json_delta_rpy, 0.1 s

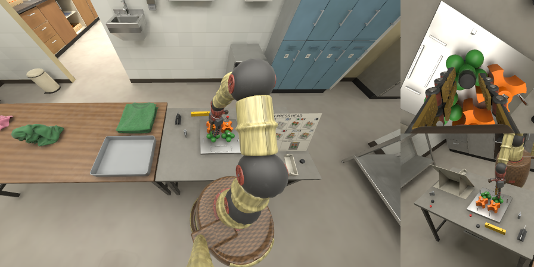R 518 -135 923, 0 0 -100, 97 23 0, 41. Base. Camera 43 164 1739, 51 -20 -84, -37 -93 0

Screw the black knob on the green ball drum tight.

{"arm": {"position": {"x": 0.1, "y": 0.8, "z": -0.2}, "rotation": {"roll": 0.0, "pitch": -0.2, "yaw": 10.1}, "grip": 0.15}}
